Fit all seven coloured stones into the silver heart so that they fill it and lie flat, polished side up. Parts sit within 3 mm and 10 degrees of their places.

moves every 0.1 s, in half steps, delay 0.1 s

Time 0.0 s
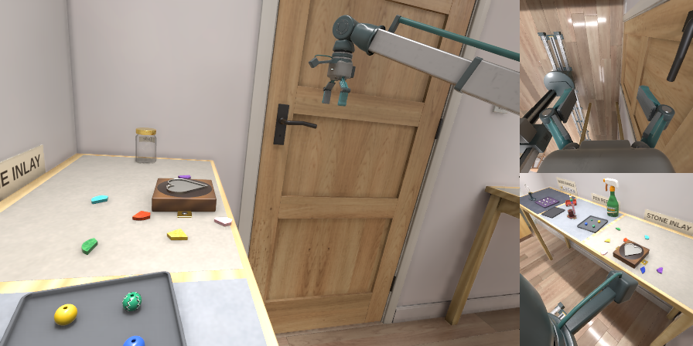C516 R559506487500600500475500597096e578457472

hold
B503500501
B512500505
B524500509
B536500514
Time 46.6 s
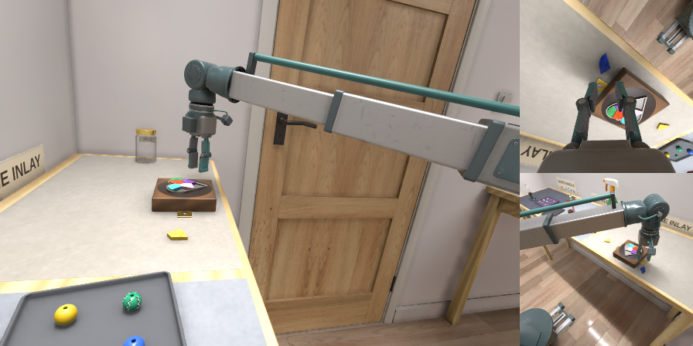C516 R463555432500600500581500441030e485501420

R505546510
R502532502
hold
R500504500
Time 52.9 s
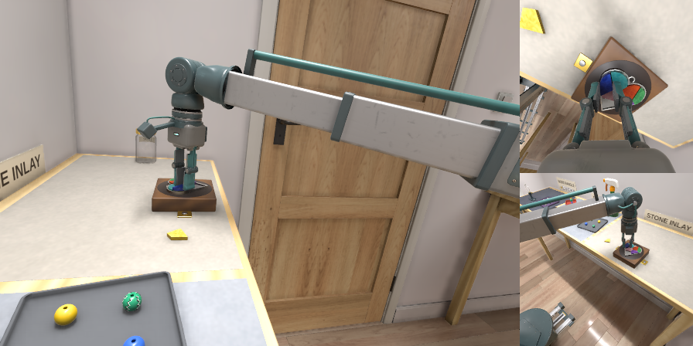C516 R461557401500600500420500560021e484503392

hold
hold
hold
R500500500500500500510
R500500500500500500505
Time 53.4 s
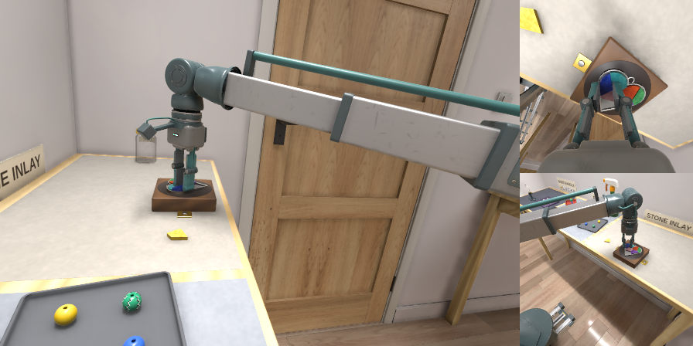C516 R461557401500600500420500560021e484503392

hold
hold
R500498500
R500488496500504500500
R503478484500510500500
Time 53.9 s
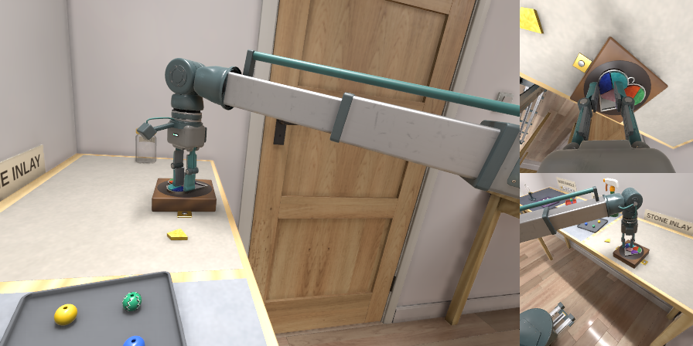C516 R461557401500600500420500560026e484503392

R511474453500528500500
R521478417500546500516
R529490381500566500500
R534502362500578500500
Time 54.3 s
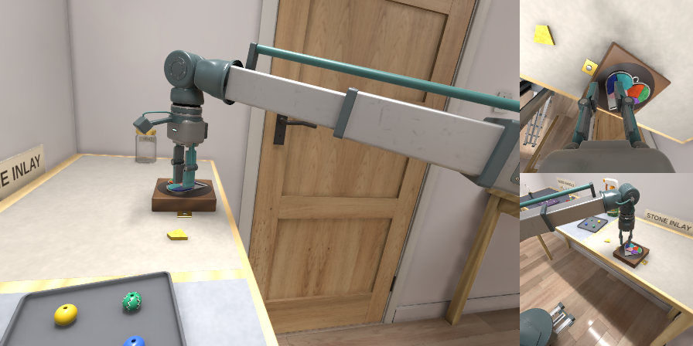C516 R462554395500600500428500569026e485500386

R534518360500578500500
R529530375500572500500
R521540409500554500500
R513544443498534500500
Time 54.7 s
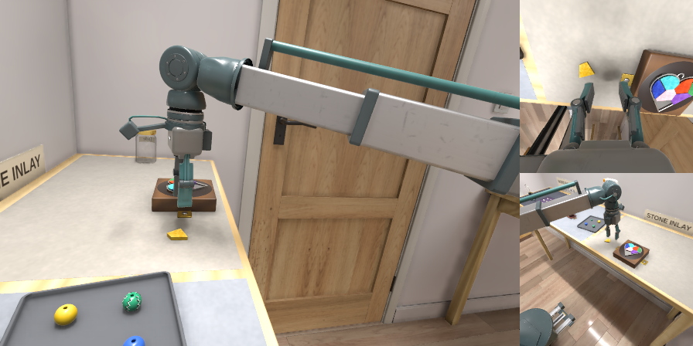C516 R467555373500600501462499593042e491502367

R508540470498518500500
R503530488
R500518496
hold
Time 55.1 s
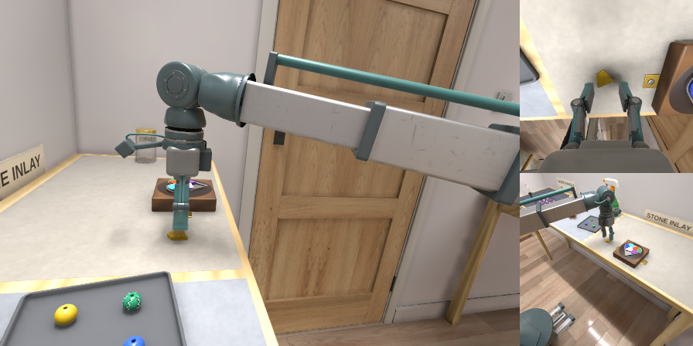C516 R469562366500600500477500597042e493507360

hold
hold
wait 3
R500508500
R500514498
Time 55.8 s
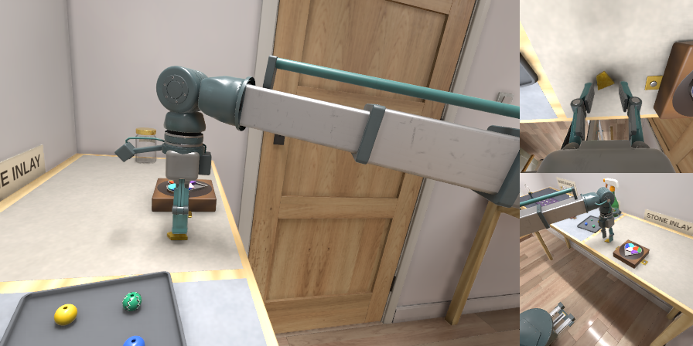C516 R469563366500600500477500597042e493508360

R500520498
R500520498
R500516500
R500512500
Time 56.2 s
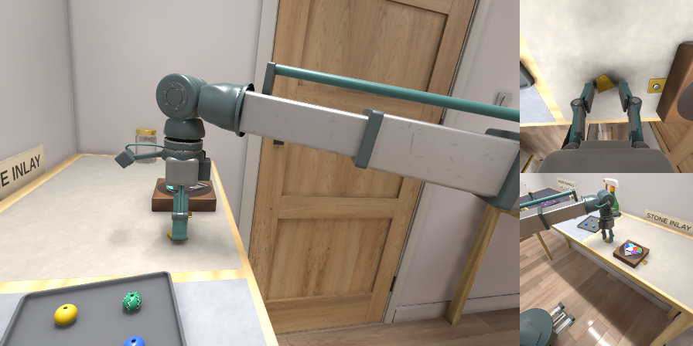C516 R469566365500600500477500597042e493511360

hold
hold
R500500500500500500485
hold
hold
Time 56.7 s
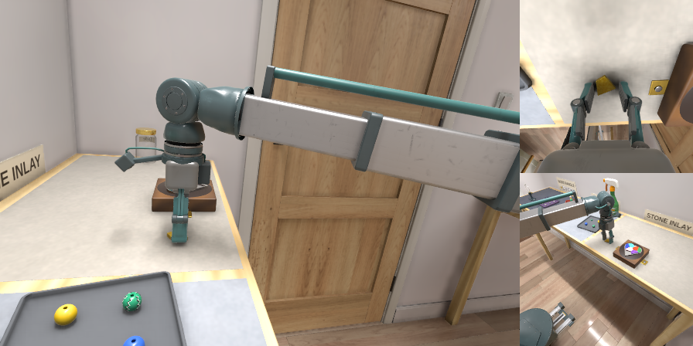C516 R469567365500600500477500597042e493512360

hold
hold
hold
R500500500500500500493
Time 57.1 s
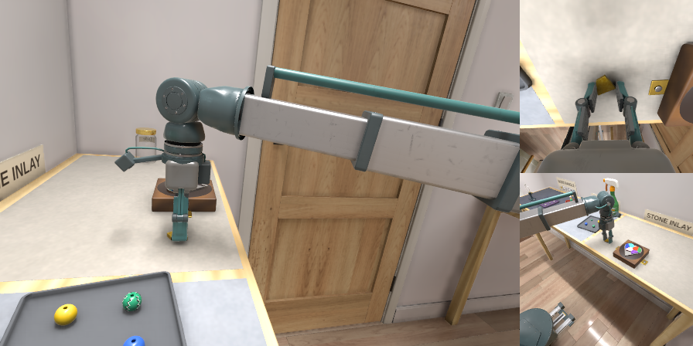C516 R469567365500600500477500597031e493512360

R500500500500500500504
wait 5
R500486502500502500500
R500470508500508500500
R500450532500528500500
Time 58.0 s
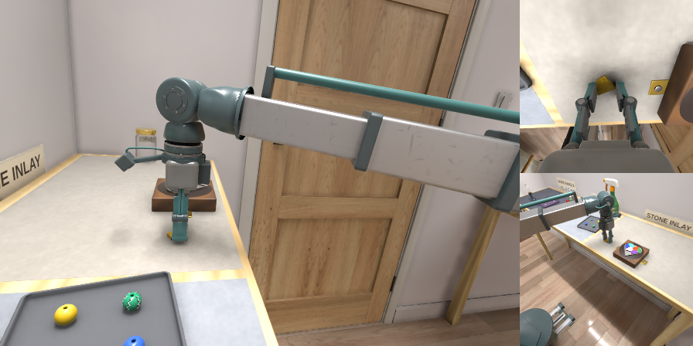C516 R469567365500600500478500597031e493512360

R501438562500552500500
R500438600500584500500
R501444626500606500500
R500454642500620500500
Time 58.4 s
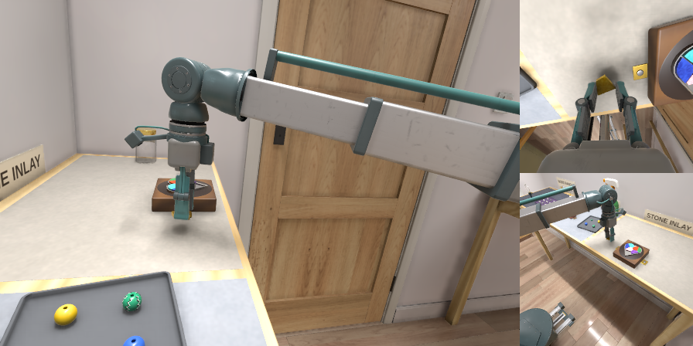C516 R469558374500600500501500600031e493504367

R502466646500624500500
R500480636500616500500
R501492620500602498500
R501508590500578498500
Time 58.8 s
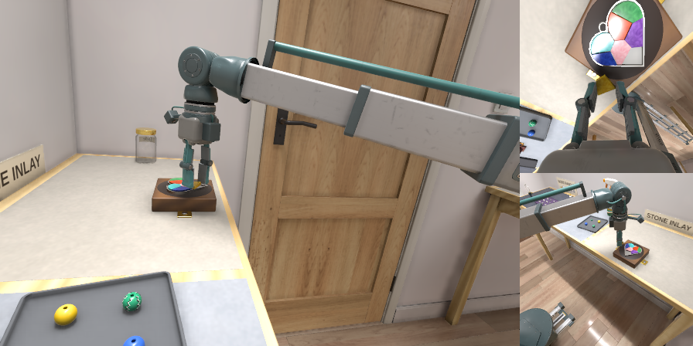C516 R469552396500600499563501578031e492498388

R501520562502554500500
R500524532502530500500
R501522516
R500516506
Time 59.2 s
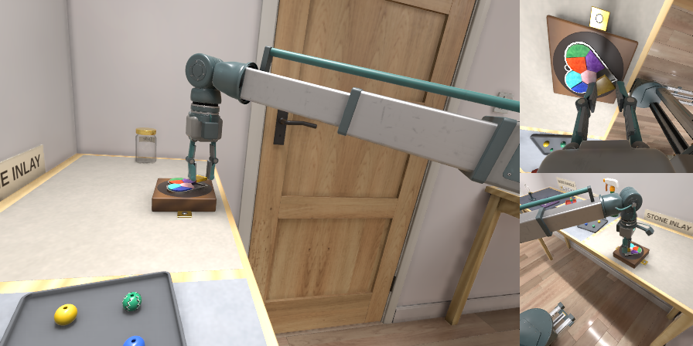C516 R469554408500600500586500550031e491500398

R500510502500502500500
hold
hold
hold
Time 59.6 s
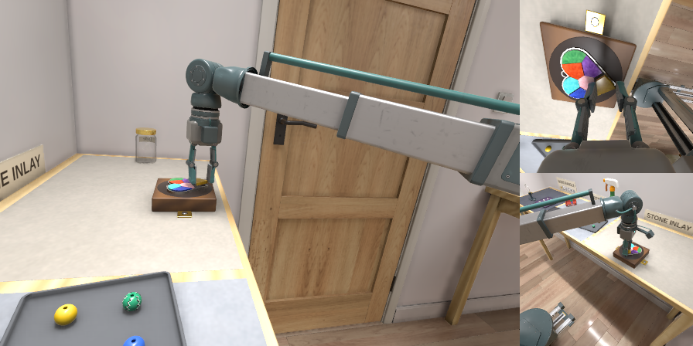C516 R469556409500600500588500548031e491502399

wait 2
R500502500
R500504498
R500506498
R500506500
R496504500
